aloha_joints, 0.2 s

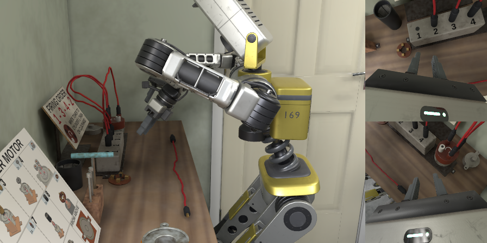R joints 59 94 -54 116 -66 58 -49, 414 -329 956, 43 48 -76, 87 -46 20, 35. L joints 117 5 -108 116 -104 82 95, 399 -19 932, 58 7 -81, -22 -94 -25, 30. Torso joints 327. Base. Camera 178 1226 1351, 7 -95 -29, -100 -7 0
[2.046, 0.084, -1.878, 2.026, -1.820, 1.424, 1.657, 0.27, 1.032, 1.648, -0.941, 2.021, -1.153, 1.009, -0.860, 0.32, 0.327, 0.000, 0.000, 0.000]

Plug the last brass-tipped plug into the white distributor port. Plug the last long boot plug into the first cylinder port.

[2.053, 0.172, -1.848, 2.085, -1.699, 1.424, 1.492, 0.27, 1.049, 1.621, -0.885, 2.092, -1.281, 1.166, -0.771, 0.32, 0.327, 0.000, 0.000, 0.000]
